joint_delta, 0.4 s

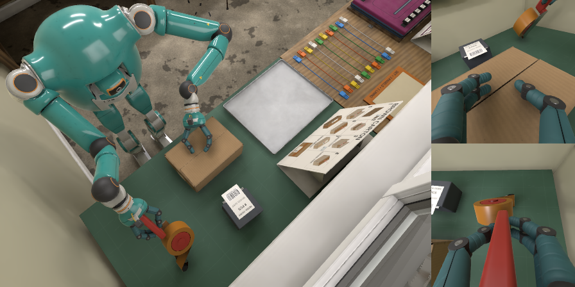R joints 77 1 26 86 -9 -100 78, 699 -189 182, 58 9 -81, 12 -99 -2, 16, tips 0 -17 145, 12 16 146, -12 17 146. L joints 60 66 -51 128 19 -49 138, 550 113 123, 76 -43 -49, -57 -80 -19, 39, tips 0 28 145, 12 -28 146, -12 -28 146. Torso joints 419. Base. Camera 896 -59 1096, -30 23 -93, 64 77 -2

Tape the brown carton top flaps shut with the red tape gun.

R647562514289477380527485t500518492i500485494m500485494 L500496496495500497499501t500503501i500500500m500504500 B500500500
